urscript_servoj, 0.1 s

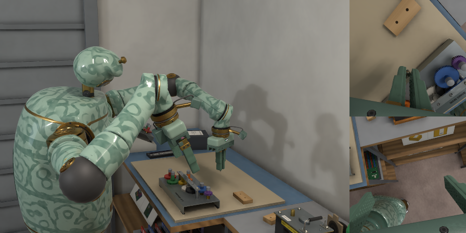R joints 112 75 -61 131 146 -122 81, 399 -293 316, 39 14 -91, 34 -94 0, 110. L joints 118 27 -113 89 131 -90 43, 547 139 133, 2 0 -100, -65 -76 -2, 8. Torso joints 270. Base. Camera 363 -1293 680, 1 97 -24, 100 -1 0
servoj([1.9561, 1.3071, -1.0731, 2.2818, 2.5457, -2.1282, 1.4133]) # right
rq_move(0) # right
servoj([2.0541, 0.4747, -1.9671, 1.5580, 2.2919, -1.5689, 0.7555]) # left
rq_move(237) # left
set_torso([0.270])
set_base([0.000, 0.000, 0.0000])

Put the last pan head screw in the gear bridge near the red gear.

servoj([1.9611, 1.3051, -1.0731, 2.2808, 2.5511, -2.1342, 1.4186]) # right
servoj([2.1811, 0.5865, -2.0728, 1.7931, 2.3003, -1.4882, 1.1252]) # left
rq_move(255) # left
set_torso([0.268])
set_base([0.000, 0.000, -0.0001])
